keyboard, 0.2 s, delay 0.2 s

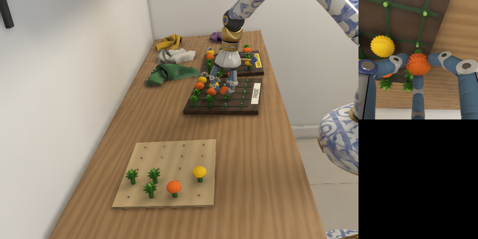R 102 570 1331, -18 98 0, -51 -10 -85, 32, tips 0 -25 146, 22 12 146, -20 11 147. Base. Camera 663, -5 45 89, 99 11 0

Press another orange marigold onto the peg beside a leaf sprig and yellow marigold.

> x15
